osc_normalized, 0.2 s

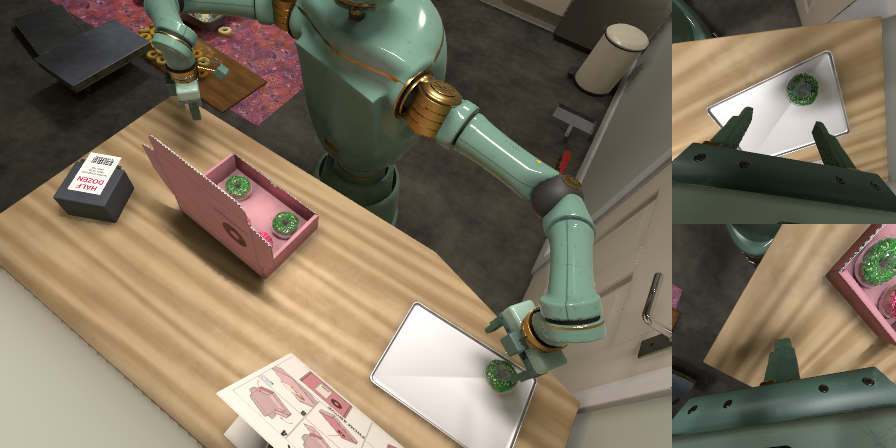R 451 -205 115, 0 0 -100, 46 89 0, 0. L 356 678 128, 2 -2 -100, 42 91 -1, 84. Base. Camera 766 557 873, -41 -33 -85, -73 68 8

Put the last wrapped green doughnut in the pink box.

[0.000, 0.000, 0.000, 0.000, 0.000, 0.000, 1.00, -0.046, 0.179, -0.060, 0.004, 0.012, -0.116, -0.52, 0.000, 0.000, 0.000]
